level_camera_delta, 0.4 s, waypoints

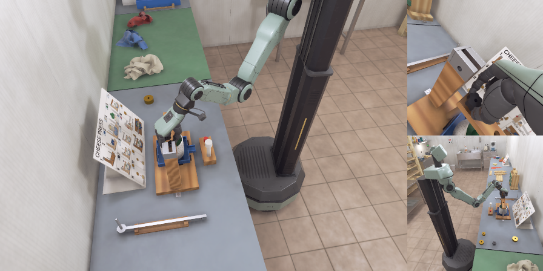R -160 911 746, -1 100 0, -88 -1 -48, 12, tips 5 33 148, 29 76 150, 8 54 83, -13 51 75. Base. Camera 1969, -2 75 66, 100 3 0

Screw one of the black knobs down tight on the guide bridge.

R500499501500501499490t515504499i492497499m500500500r500500499 B500500500
